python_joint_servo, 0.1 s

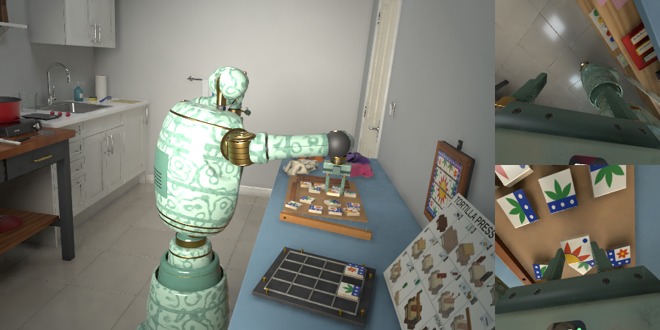R joints 112 34 -106 89 -110 96 -26, 560 -182 54, 0 1 -100, 76 -65 0, 49. L joints 120 86 -83 138 161 -134 105, 320 340 166, 0 0 -100, 0 -100 0, 110. Torso joints 247. Base. Camera -489 -1419 569, 44 86 -26, 90 -44 7
right.servo_j([1.956, 0.595, -1.845, 1.553, -1.921, 1.674, -0.445])
right.gripper.move(0.049)
left.servo_j([2.102, 1.494, -1.444, 2.413, 2.802, -2.341, 1.841])
left.gripper.move(0.110)
torso.move(0.247)
base.move(0.000, 0.000, 0.000)

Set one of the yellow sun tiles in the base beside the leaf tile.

right.servo_j([1.995, 0.728, -1.847, 1.698, -1.940, 1.701, -0.324])
right.gripper.move(0.039)
left.servo_j([2.103, 1.494, -1.443, 2.413, 2.802, -2.342, 1.842])
